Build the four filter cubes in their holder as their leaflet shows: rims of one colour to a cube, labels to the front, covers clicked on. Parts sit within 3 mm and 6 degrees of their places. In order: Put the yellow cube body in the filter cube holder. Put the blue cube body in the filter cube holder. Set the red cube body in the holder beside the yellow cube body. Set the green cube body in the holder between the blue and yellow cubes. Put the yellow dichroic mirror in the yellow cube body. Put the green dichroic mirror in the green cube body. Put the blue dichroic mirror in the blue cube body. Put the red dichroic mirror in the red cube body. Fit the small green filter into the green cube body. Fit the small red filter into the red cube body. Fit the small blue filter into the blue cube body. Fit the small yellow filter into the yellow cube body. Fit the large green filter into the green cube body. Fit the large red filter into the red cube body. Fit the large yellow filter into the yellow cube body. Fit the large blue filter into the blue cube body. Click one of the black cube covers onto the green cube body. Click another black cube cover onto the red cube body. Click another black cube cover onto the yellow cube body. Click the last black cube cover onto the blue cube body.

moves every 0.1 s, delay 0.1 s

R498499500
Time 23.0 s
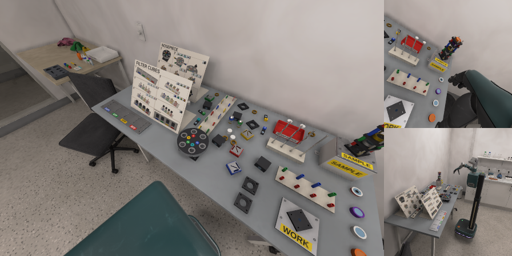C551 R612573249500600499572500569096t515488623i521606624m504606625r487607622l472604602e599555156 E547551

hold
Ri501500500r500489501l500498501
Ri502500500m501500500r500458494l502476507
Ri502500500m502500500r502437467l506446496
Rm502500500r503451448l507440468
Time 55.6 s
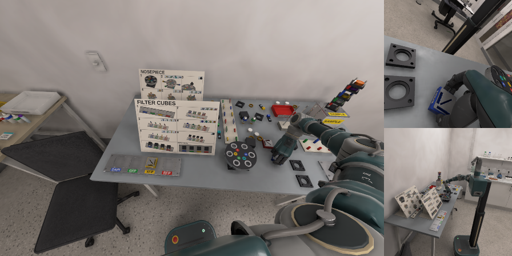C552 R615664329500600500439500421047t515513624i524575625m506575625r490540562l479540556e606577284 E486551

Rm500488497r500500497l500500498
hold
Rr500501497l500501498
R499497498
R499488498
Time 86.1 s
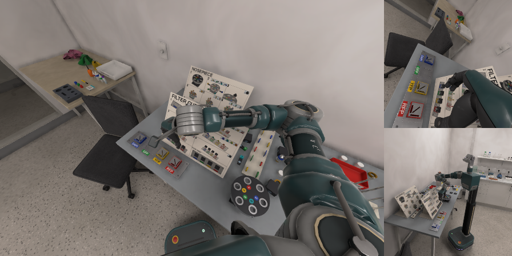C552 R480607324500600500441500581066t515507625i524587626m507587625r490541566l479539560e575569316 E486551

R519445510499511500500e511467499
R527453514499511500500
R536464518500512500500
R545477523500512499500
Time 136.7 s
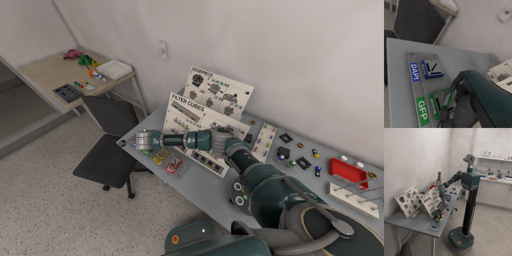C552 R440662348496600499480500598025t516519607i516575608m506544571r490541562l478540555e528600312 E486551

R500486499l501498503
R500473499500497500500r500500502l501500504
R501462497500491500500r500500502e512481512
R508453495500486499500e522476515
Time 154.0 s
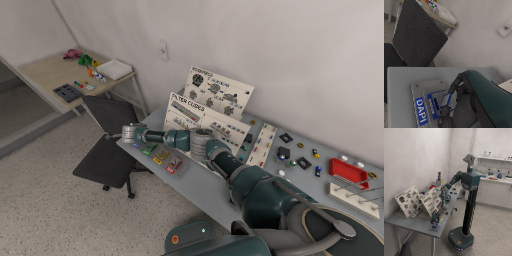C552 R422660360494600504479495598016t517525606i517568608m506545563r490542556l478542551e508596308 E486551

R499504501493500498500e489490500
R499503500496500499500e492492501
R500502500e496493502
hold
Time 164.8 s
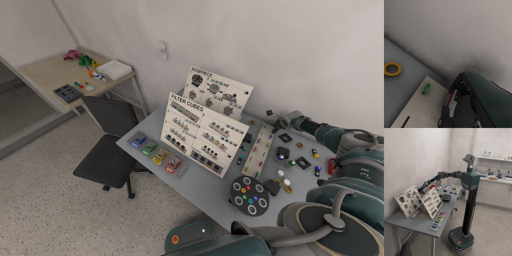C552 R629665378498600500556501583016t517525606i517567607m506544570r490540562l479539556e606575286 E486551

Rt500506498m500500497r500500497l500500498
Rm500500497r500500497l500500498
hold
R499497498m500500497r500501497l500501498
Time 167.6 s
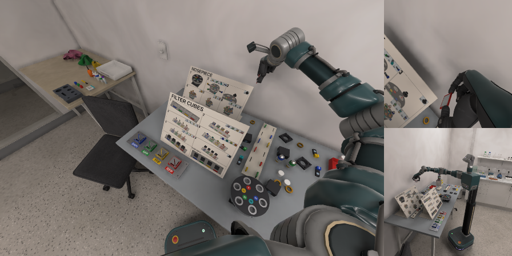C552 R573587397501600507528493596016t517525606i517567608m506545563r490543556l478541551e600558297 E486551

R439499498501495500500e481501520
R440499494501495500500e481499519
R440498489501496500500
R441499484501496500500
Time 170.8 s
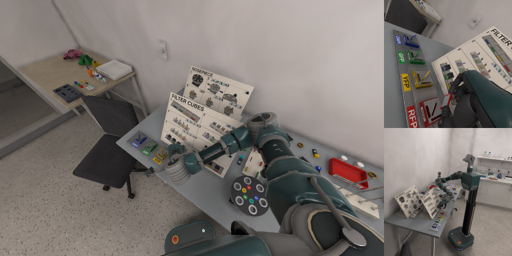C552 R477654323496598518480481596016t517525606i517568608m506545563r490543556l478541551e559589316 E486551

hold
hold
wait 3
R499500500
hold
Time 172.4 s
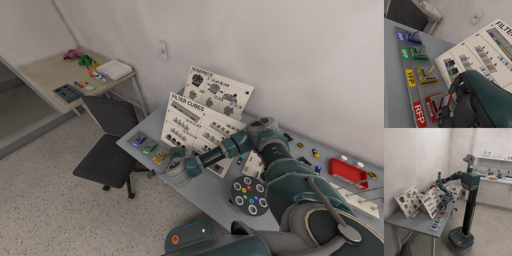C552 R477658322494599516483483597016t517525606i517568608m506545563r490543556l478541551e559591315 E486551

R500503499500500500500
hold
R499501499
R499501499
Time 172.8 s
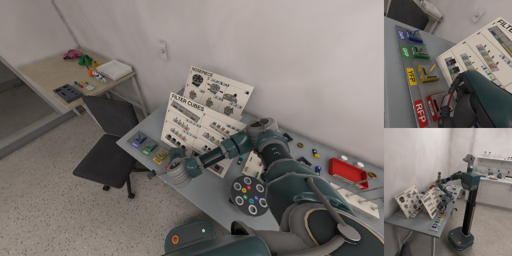C552 R477659322494599516483483597016t517525606i517568608m506545563r490543556l478541551e559591314 E486551

hold
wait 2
R500499497
R500499496
R500501497496500499500e500495502
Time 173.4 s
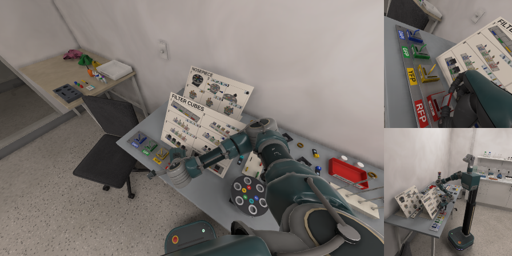C552 R477659322494599516483483597016t517525606i517568608m506545563r490543556l478541551e559592314 E486551

R499502499493500498500
R499503501490500498500
R499503501489500498500
R499503501490500498500
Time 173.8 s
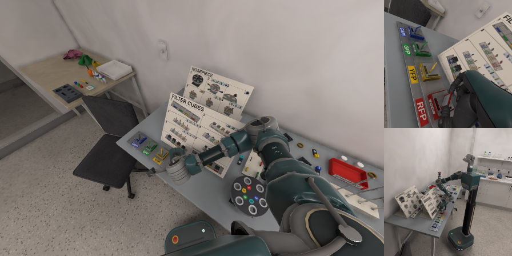C552 R477660322496600506483493598016t516525606i517568608m506545563r490543556l478541551e560589315 E486551

R499503501493500498500
R499504500496500499500
R499503500
hold
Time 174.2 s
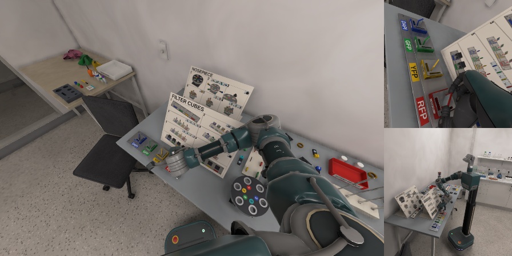C552 R477661322498600497483502598016t516525606i517568608m506545563r490543556l478541551e560589315 E486551

hold
hold
Rt500502499i501496499
Rt501500500i500499500
Rt500499500i500501500
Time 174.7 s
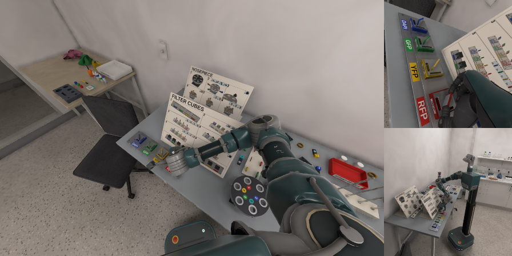C552 R477662322498600497483502598016t517525606i517568608m506545563r490543556l478541551e560589316 E486551

Rt500498500i500502500
Rt499497500i500502500
Rt499497500i499503500
Rt499495500i499505499m500499504r500498504l500500502
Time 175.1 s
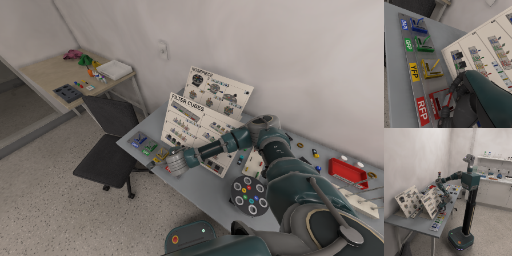C552 R477662322498600497483502598020t516523607i517571608m506545563r490543556l478541551e560589316 E486551

Rt500497500m500498507r500499503l500499503
Rm500499509r500498507l501498506
Rr500499504
R499495498m500501504r500500504l500500503
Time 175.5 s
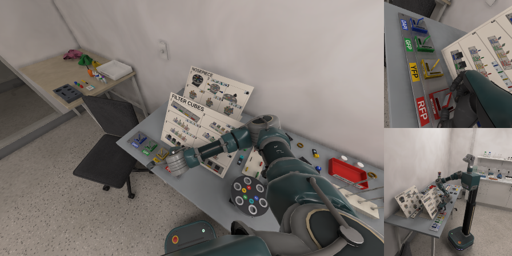C552 R477662322498600497483502598025t516519607i516575607m506543571r490541561l479540556e560589316 E486551

R499486498r500500502l500500502
R499473499500501500500m500500502r500500502e502485506
R500460500500502500500m500500501e502479508
R500449500500504500500r500499501l501500501e502475509
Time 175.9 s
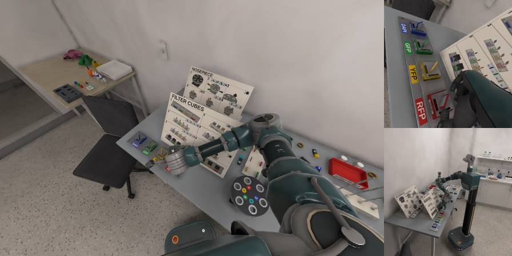C552 R477652322498600498484502599025t516519607i516575607m506543574r490541565l478539559e560584317 E486551

R501443500500505499500r500499501e503474509
R501440501500505499500e501471509
R502439501500505499500r500500501e502471508
R504439503500505500500e503469506
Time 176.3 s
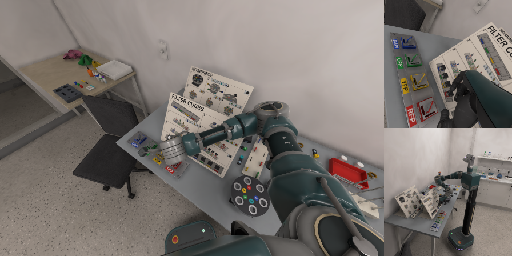C552 R478632323498600498490502599025t516519607i516575607m506543574r490540566l479539559e561573321 E486551

R506439504500505500500e504470504
R508440506500505499500e508468504
R511441508500505499500e508467501
R516444512500505499500
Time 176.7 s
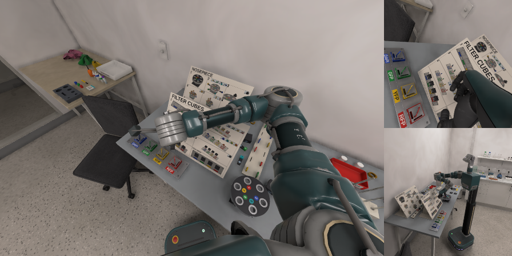C552 R481607325498600498496502600025t516519607i516575607m506543574r490540566l479539559e563560322 E486551

R522447517500505500500
R531459523500505500500e534467486
R539473529500504500500e541475480
R545486533500505499500e546487476
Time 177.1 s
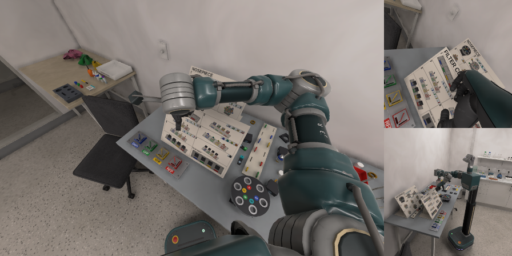C552 R491590333498600499503501600025t516519607i516575607m506543574r490540566l479539559e575549317 E486551

R548495534500505499500
R549498534500505499500
R549499532500505500500
R550500531501505500500
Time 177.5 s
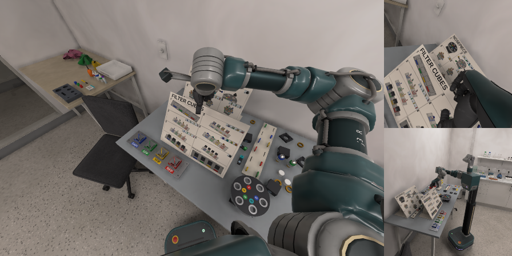C552 R510586347499600498510502599025t516519607i516575607m506543574r490540566l479539559e591549307 E486551

R552499530501505500500
R553500528501505499500
R554500526501505499500
R554500524501505499500
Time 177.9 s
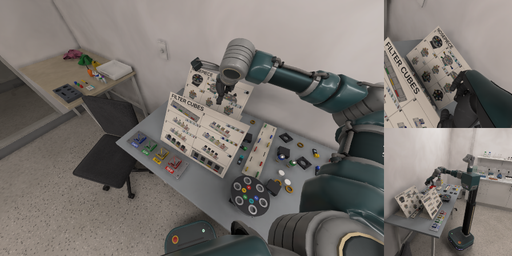C552 R531586359499600499517502599025t516519607i516575607m506543574r490540566l479539559e601552297 E486551

R555499523500505500500
R555499521500505500500
R556499520501505499500
R556499518501505499500e512500481
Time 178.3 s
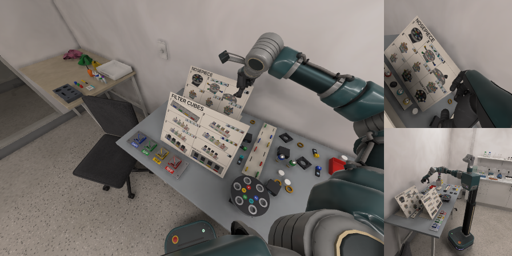C552 R553586369498600499523502597025t516519607i516575607m506543574r490540566l479539559e608553288 E486551

R557499516501505499500e511498482
R557499514501505500500
R558500513501505500500
R558500512500505499500
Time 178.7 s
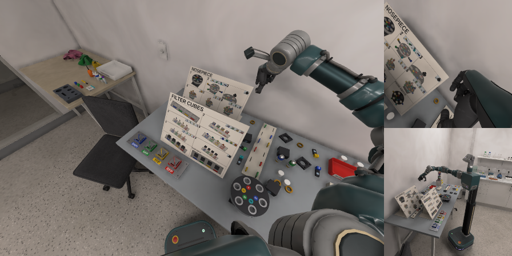C552 R576587376499600499530501595025t516519607i516575607m506543574r490540566l479539559e611553282 E486551

R559499510500505499500
R556506509501505499500
R552518507501505499500
R544533505500505499500
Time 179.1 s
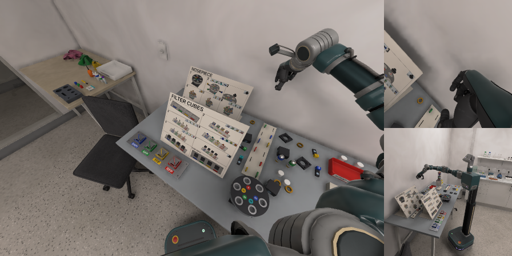C552 R600589381499600500536501593025t516519607i516575607m506543574r490540566l479539559e613554279 E486551

R534545503500505500500
R524553502501505500500
R517557501501505499500
R513558500501505499500e497508507
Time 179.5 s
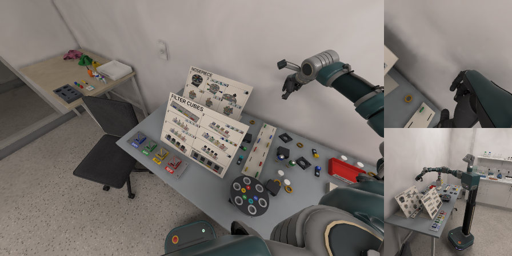C552 R613607383499600500542501591025t516519607i516575607m506543574r490540566l479539559e613557278 E486551

R509559500501505499500e495508509
R506558500501505499500
R504559499500505499500
R503559499500505500500
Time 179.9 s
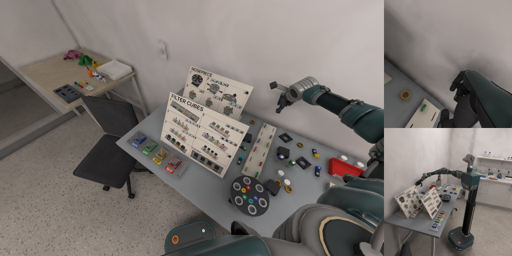C552 R617631384500600500549500587025t516519607i516575607m506543574r490540566l479539559e610561283 E486551

R502558498501505500500
R500551498501504500500
R499541498501503499500
R499527498500503499500
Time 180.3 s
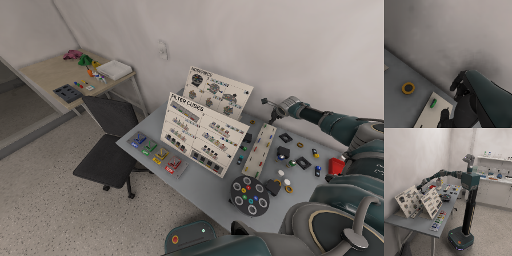C552 R618653384500600500554500584025t516519607i516575607m506543574r490540566l479539559e606569288 E486551

R499512498
hold
hold
hold
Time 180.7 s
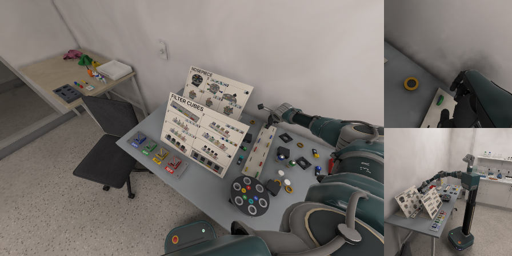C552 R618658384500600500556500583025t516519607i516575607m506543574r490540566l479539559e605570289 E486551

hold
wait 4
R499500500501500500500t500502500i500498500
R499503502m500500499r500500499
R499507502m500500501r500499500
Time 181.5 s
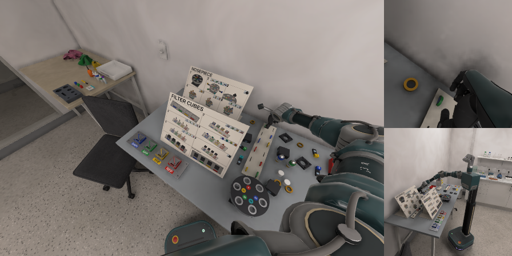C552 R618659384500600500556499583024t516520607i516574607m506544574r490540566l479539559e604571290 E486551

R499510502500500501500t500499500m500500501r499500500
R499513500t500502499i500497499m500500499r500500499l500500499
R499514499t500501500i500500501m500500499r500501500l500499500
R498513498t500501500i500498500e492507506
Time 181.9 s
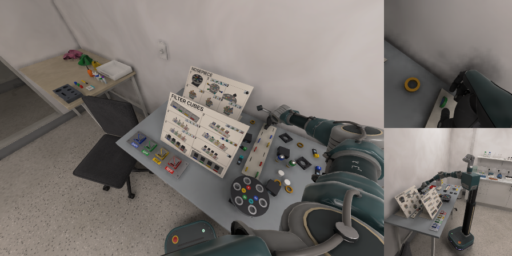C552 R618664385499600500556500583021t516522606i517572607m506544574r490540565l479539559e602574292 E486551

R498509498t501501500m500500501r500500501l500500501e493505506
R499504498i500498499m500500501l500501500e495503504
Ri500500501
hold
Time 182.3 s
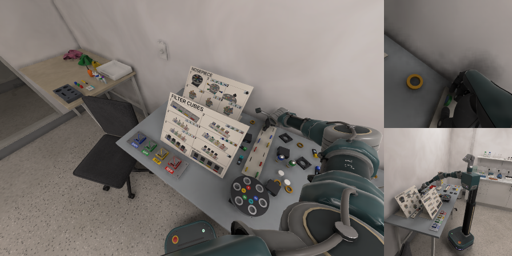C552 R618667385499600500556500583020t517523606i517571608m506543574r490540566l479540559e600575293 E486551

hold
Ri500500499
Rt500504500i501494499
Ri501495500
Rt500504500i500495500
Ri500495500
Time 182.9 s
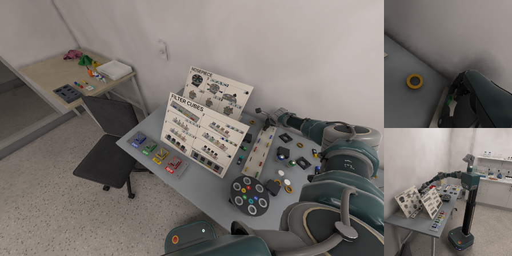C552 R618667385499600500556500583014t517526606i517566608m506543574r490540566l479540559e600575293 E486551

Rt500502500i500495500
Rt500502500i500495500
Rt500499500i500499500
Rt500501499i500497498m500500499r500500499l500500499
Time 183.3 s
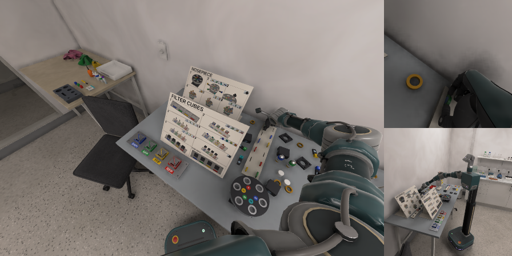C552 R618667385499600500556500583011t517528606i518563609m506543574r490540566l479540559e600575293 E486551

Rt500504498i501495497m500500497r500500497l500500497
R498499498t500505498i501494497l501500497
Rm500500497r500500497
Rt500506498i501492497m500500497r500500497l501501498
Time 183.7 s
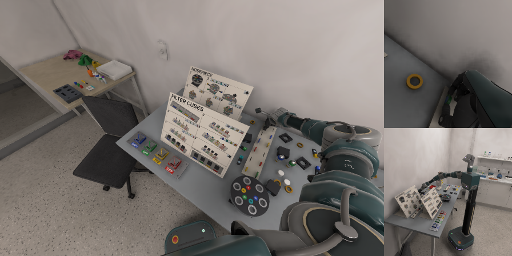C552 R618667385499600500556500583010t517528607i518563608m506543571r490540563l479540557e600575294 E486551

Rm500500497l500500498
Rm500500497r500500497l500500498
Rm500500497l500500498
R499498498m500500497r500501497l500501498
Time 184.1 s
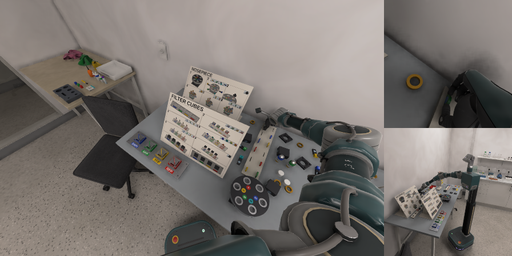C552 R618667385499600500556500583010t517529607i518563608m506544567r490540560l479540554e600575294 E486551

R499490498
R499480498500499500500m500500497r500501498l500501498
R499465498500497500500
R499454498500495500500
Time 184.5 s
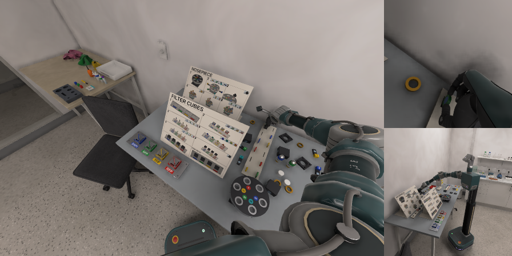C552 R618660385499600500554500584010t517529607i518563609m506544564r490541557l478541552e603571291 E486551

R498445498500493500500m500501499r500501499
R497441498500492500500
R496439498500491500500
R495439498500491500500m500501500r499501499
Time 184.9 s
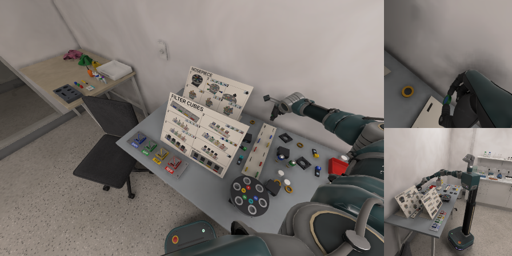C552 R618637385500600501545499589011t517529607i518563609m506545563r490542556l478541551e610563284 E486551

R493439497500491500500
R491440497500491500500
R489440496499491501500
R486441496499491501500
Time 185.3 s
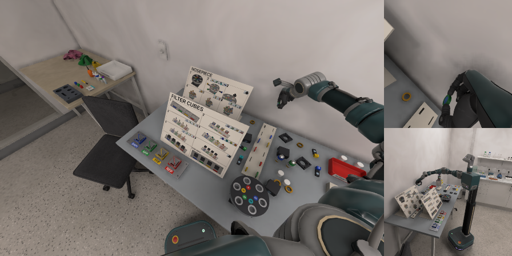C552 R615614385500600501533499594011t517528607i518563609m506545563r490542556l478541551e613557279 E486551

R480442495500491500500
R475446493500491500500
R465454491500491500500
R457464489499491500500
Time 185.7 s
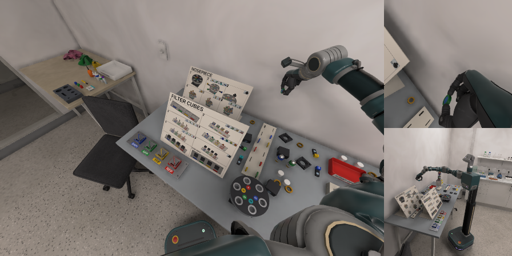C552 R605592382500600501521499598011t517529607i518563609m506545563r490542556l478541551e614554277 E486551

R448479487500491500500
R443490486500491500500
R441498485500491500500
R440499486499491501500
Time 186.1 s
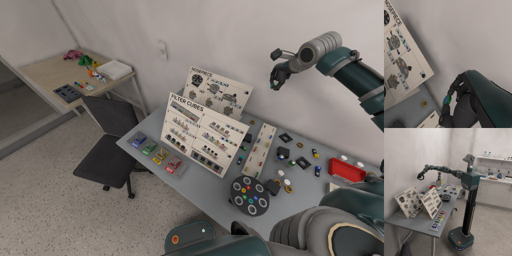C552 R584587377500600501509499600011t517529607i518563609m506545563r490542556l478541551e613554278 E486551

R440500485499491501500
R440499486500491500500
R441499485500491500500
R440499485500491500500
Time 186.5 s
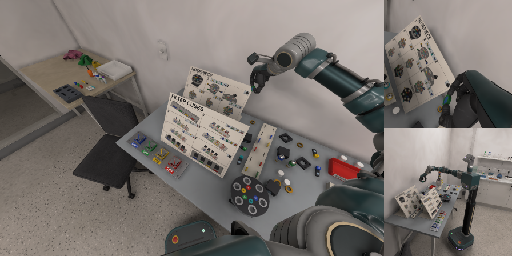C552 R560587372500600500497500600011t517529607i518563609m506545563r490542556l478541551e611555283 E486551

R441500485500491500500
R440500486500491500500
R440499485500491501500
R440499485500491501500
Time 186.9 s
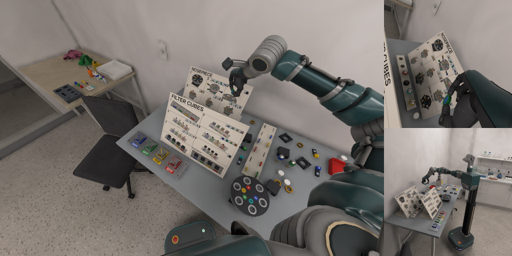C552 R537587367500600500484500599011t517529607i518563609m506545563r490542556l478541551e605557293 E486551

R441499485500491500500
R440499485500491500500
R440499485500491500500
R440499485500491500500
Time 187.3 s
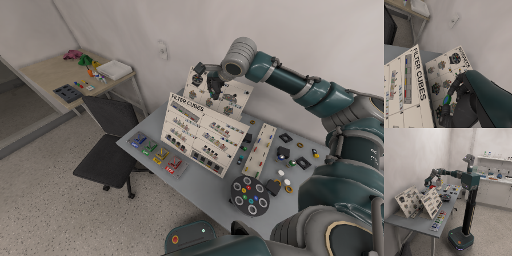C552 R514587361500600500472500596011t517529607i518563609m506545563r490542556l478541551e594558304 E486551

R441499485500491500500
R441499485500491500500
R441499484500491501500
R441499484500491500500
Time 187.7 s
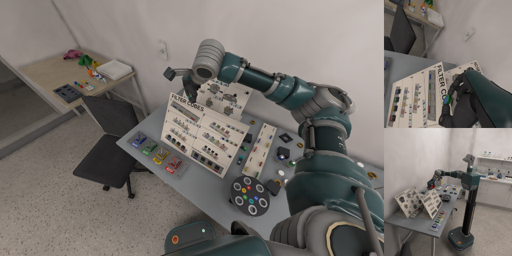C552 R491587356500600500460500592011t517529607i518563609m506545563r490542556l478541551e578560315 E486551

R441499485500491500500
R440500485500491500500
R440500484500491501500
R441501484500491501500
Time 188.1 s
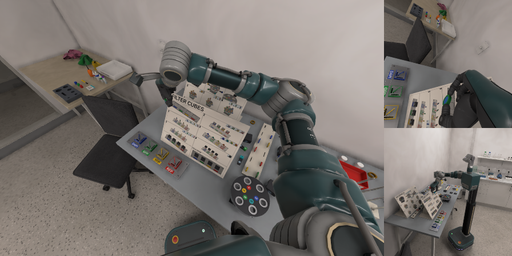C552 R467587350500600500449500586011t517529607i518563609m506545563r490542556l478541551e559560323 E486551

R445509485501491500500t500506496i501493497r500501500
R449521487501491500500
R458536489501491500500e476475504
R467547491500491500500e485482502
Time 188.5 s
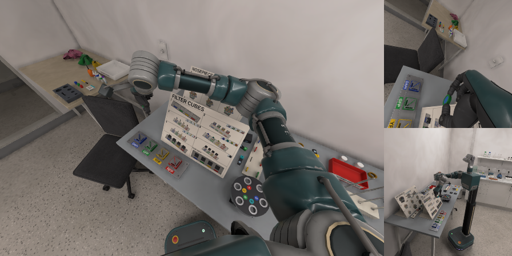C552 R447595345500600500438500579011t517529607i517564609m506545563r490543556l478541551e544560325 E486551

R479552494500491501500e490503501
R483559493499491501500
R488560497501491501500
R490558497501491500500
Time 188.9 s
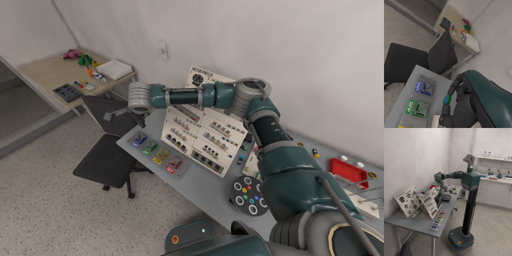C552 R440616344500600500429500571011t517529607i517564609m506545563r490543556l478541551e540565325 E486551

R493560496500491500500e496532494
R494560497500491500500e494528494
R496558498501491501500
R498555498501492501500
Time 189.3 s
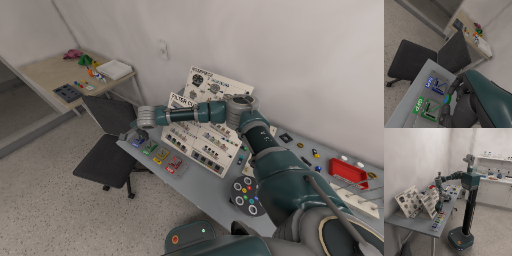C552 R437640343500600500421500561011t517529607i517564609m506545563r490543556l478541551e538577323 E486551

R499546498500493500500
R499536498500495500500
R499519499501497500500
R500508499
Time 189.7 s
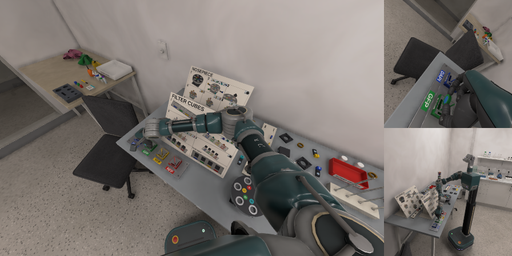C552 R437655343500600500417500555011t517529607i517564609m506545563r490543556l478541551e536585320 E486551

hold
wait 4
R500500498
hold
hold
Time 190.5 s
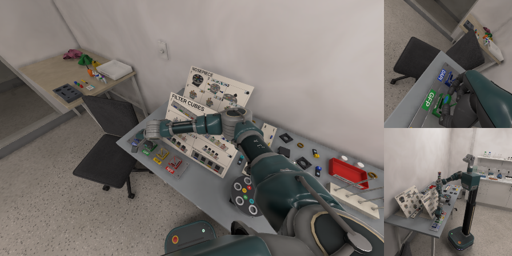C552 R437656343500600501416500555011t517529607i517564609m506545563r490543556l478541551e536585320 E486551

hold
R500503502499502500500
R501507504499504500500
R500510503
R500509500500502500500
